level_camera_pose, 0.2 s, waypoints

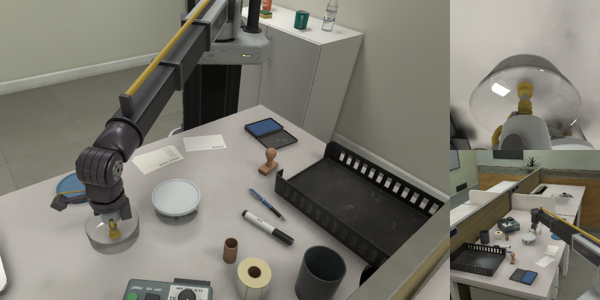R -207 588 460, 0 100 0, -36 0 93, 0. Camera 599, 4 60 80, 100 -6 0
R448647365500600500464500593000

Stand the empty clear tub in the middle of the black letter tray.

R448639365500600499464501593000
